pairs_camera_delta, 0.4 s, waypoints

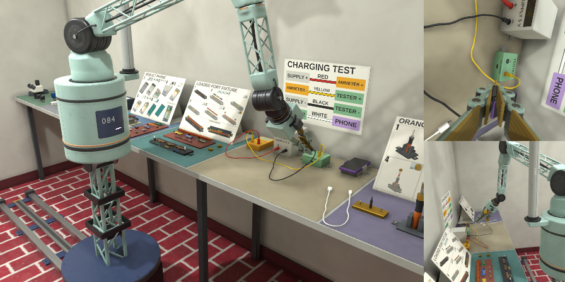R 393 27 1513, 58 52 63, 49 -84 23, 10. Base. Camera 670, -1 -94 -34

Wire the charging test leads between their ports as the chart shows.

position x=+9 y=-12 z=+40 rotation rx=-17.6 ry=-22.9 rz=-30.8 grip=-10 | base forward=+0 left=+0 turn_left=+0.0
